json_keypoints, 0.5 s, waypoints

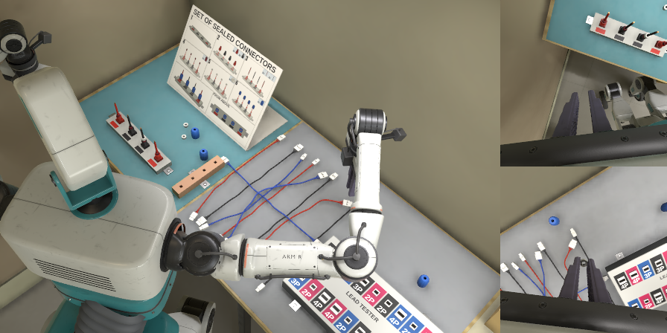R 385 -525 139, 0 -1 -100, -94 -34 0, 14. L 371 315 208, 0 0 -100, -10 -100 0, 20. Base. Camera -412 -464 1278, 57 15 -81, 26 -97 0
{"right": {"points": [384.8, -523.7, 258.7, 400.8, -519.6, 138.6, 368.9, -531.2, 138.7]}, "left": {"points": [371.0, 314.8, 327.9, 369.4, 295.2, 207.9, 373.3, 334.9, 207.9]}, "base": [0.0, 0.0, 0.000]}

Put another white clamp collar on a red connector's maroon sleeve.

{"right": {"points": [399.4, -329.0, 277.6, 413.0, -324.3, 157.5, 384.9, -334.5, 157.6]}}
